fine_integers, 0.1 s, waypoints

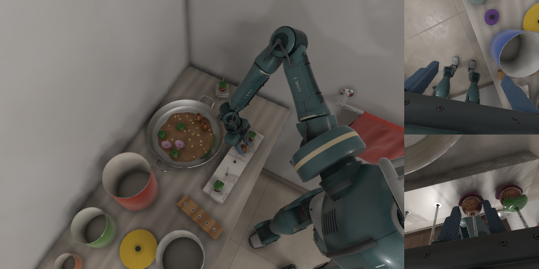R 119 -443 58, -23 35 -91, -85 -53 1, 39. L 480 -11 302, 0 0 -100, 0 -100 0, 110. Base. Camera 474 -89 1083, -20 -41 -89, -91 42 1
11936,-44293,5835,-25259,14095,5571,3915,48042,-1137,30239,-31411,-24,14,11000,0,0,0

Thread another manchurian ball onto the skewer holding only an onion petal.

11928,-44313,5830,-25181,14186,5589,3919,48039,-1146,30141,-31411,-21,13,11000,4,24,-1
